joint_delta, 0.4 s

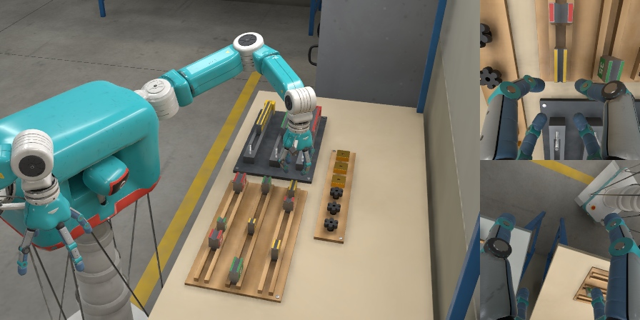R joints 115 81 -76 109 123 -104 -34, 375 -294 1144, 0 -1 -100, 0 100 -1, 126, tips 0 -73 123, 72 0 123, 0 72 123, -72 0 123. L joints 88 93 -85 105 -75 82 -80, 424 446 960, 0 -1 -100, -32 -95 1, 53, tips 0 33 123, 33 0 123, 0 -33 123, -33 0 123. Torso joints 386. Base. Camera 1140 -657 1871, -53 63 -56, 77 64 0

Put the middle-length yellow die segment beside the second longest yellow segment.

R501500500499501499500500 L501448482500485472548499t500500500i500500500m500500500r501500500 B500500500
